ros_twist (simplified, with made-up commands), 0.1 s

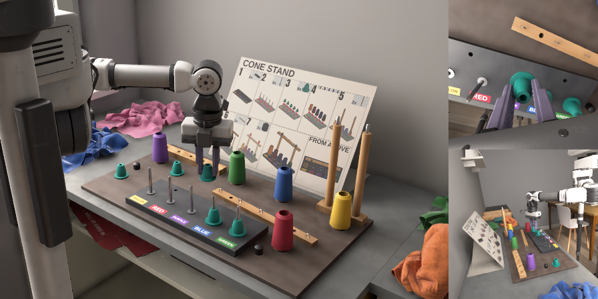R 656 43 126, 1 0 -100, 49 -87 0, 24. Base. Camera -161 -653 687, 71 56 -43, 63 -78 1

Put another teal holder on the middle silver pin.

twist: {linear: {x: -0.135, y: 0.018, z: 0.041}, angular: {x: 0.00, y: 0.00, z: 0.00}}
gripper: {position: 0.020}
cmd_vel: {linear: {x: 0.000, y: 0.000}, angular: {z: 0.00}}
